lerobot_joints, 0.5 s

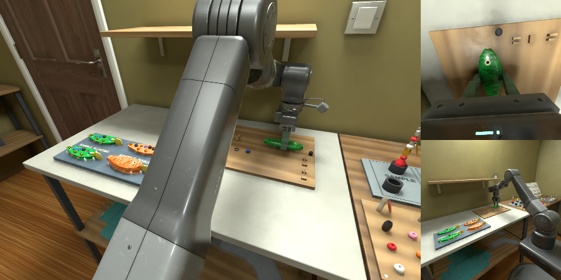R joints 5 56 49 0 75 86, 714 -122 32, -1 1 -100, -100 1 1, 46. Torso joints 338. Base. Camera 67 -121 421, 78 34 -53, 38 -93 -3
{"j1.pos": 5.0, "j2.pos": 55.9, "j3.pos": 49.4, "j4.pos": 0.3, "j5.pos": 75.0, "j6.pos": 85.6, "grip.pos": 42, "t1.pos": 337.8, "forward.pos": 0.0, "left.pos": 0.0, "turn_left.pos": 0.0}

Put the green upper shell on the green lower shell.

{"j1.pos": 0.7, "j2.pos": 50.3, "j3.pos": 55.2, "j4.pos": 0.1, "j5.pos": 74.6, "j6.pos": 90.0, "grip.pos": 37, "t1.pos": 337.8, "forward.pos": -0.1, "left.pos": 0.0, "turn_left.pos": 0.0}
